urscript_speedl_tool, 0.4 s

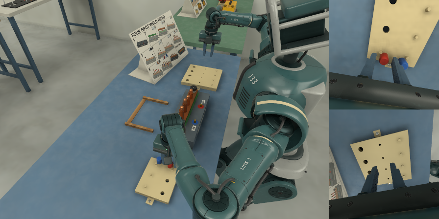R 238 594 1110, 0 100 0, 94 0 -35, 28. L 17 697 467, 0 100 0, -94 0 34, 35. Base. Camera 736, 0 68 74, 100 1 0

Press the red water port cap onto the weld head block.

speedl(in_tool([0.000, 0.000, 0.000, 0.00, 0.00, 0.00]), a=5) # right
rq_move(190) # right
speedl(in_tool([0.000, 0.000, 0.001, 0.00, 0.00, 0.00]), a=5) # left
rq_move(254) # left
set_base([0.000, 0.000, 0.000])
